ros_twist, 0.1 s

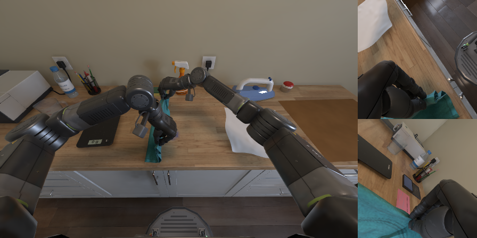R 608 77 1052, 24 35 -90, 15 91 39, 0, tips 14 37 125, 18 51 126, 3 50 125, -12 47 122, -28 49 109. L 344 72 1049, 0 36 -93, -4 93 36, 0, tips 14 -38 126, 22 -51 126, 4 -51 125, -13 -47 121, -28 -49 109. Base. Head 0 48. Camera 72 0 1480, 67 0 -74, 0 -100 0

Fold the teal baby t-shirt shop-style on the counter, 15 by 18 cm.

right_twist: {linear: {x: 0.000, y: 0.000, z: 0.000}, angular: {x: 0.01, y: 0.02, z: -0.02}}
right_gripper: {position: 0.000}
right_thumb: {thumb_x: 0.000, thumb_y: 0.000, thumb_z: 0.000}
right_index: {index_x: 0.000, index_y: 0.000, index_z: 0.000}
right_middle: {middle_x: 0.000, middle_y: 0.000, middle_z: 0.000}
right_ring: {ring_x: 0.000, ring_y: 0.000, ring_z: 0.000}
right_little: {little_x: 0.000, little_y: 0.000, little_z: 0.000}
left_twist: {linear: {x: 0.002, y: 0.004, z: -0.001}, angular: {x: 0.00, y: 0.00, z: 0.00}}
left_gripper: {position: 0.000}
left_thumb: {thumb_x: 0.000, thumb_y: 0.000, thumb_z: 0.000}
left_index: {index_x: 0.000, index_y: 0.000, index_z: 0.000}
left_middle: {middle_x: 0.000, middle_y: 0.000, middle_z: 0.000}
left_ring: {ring_x: 0.000, ring_y: 0.000, ring_z: 0.000}
left_little: {little_x: 0.000, little_y: 0.000, little_z: 0.000}
cmd_vel: {linear: {x: 0.000, y: 0.000}, angular: {z: 0.00}}
head: {pan: 0.00, tilt: 0.00}
